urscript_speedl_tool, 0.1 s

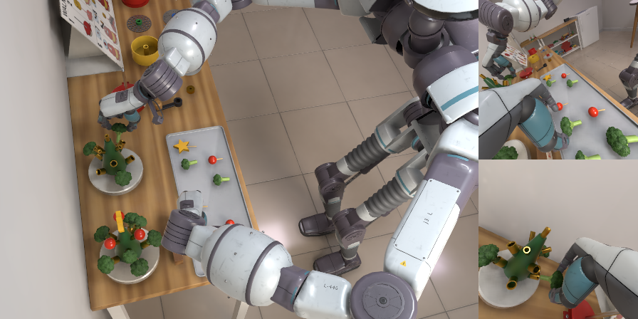R -263 1166 829, -10 99 10, -99 -10 -1, 24, tips 21 28 153, 22 87 155, 9 56 79. L -17 1207 548, 14 99 2, 19 0 -98, 37, tips 21 -18 153, 21 -97 155, 9 -54 93. Base. Camera 1279, 7 85 53, 100 -8 0

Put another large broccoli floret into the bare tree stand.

speedl(in_tool([0.013, 0.003, 0.012, -0.02, -0.01, 0.02]), a=5) # right
rq_move(237) # right
set_thumb([0.000, 0.000, 0.000]) # right
set_index([0.000, 0.000, 0.000]) # right
set_middle([0.000, 0.000, 0.000]) # right
speedl(in_tool([0.000, 0.000, 0.083, 0.00, 0.00, 0.03]), a=5) # left
rq_move(176) # left
set_thumb([0.000, -0.010, 0.000]) # left
set_index([-0.001, 0.016, 0.008]) # left
set_middle([0.000, 0.000, 0.000]) # left
set_base([0.000, 0.000, 0.00])
